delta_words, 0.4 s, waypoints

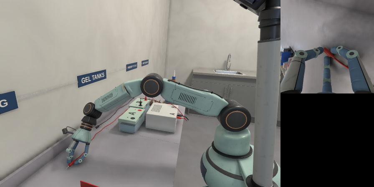R -306 524 614, -26 77 -59, 32 64 70, 22, tips 0 -20 147, 17 9 146, -17 8 146. Base. Camera 542, 1 29 96, 100 -3 0

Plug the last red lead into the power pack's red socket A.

R down 6 close 15t500506501i496499501m505498501 B500500500
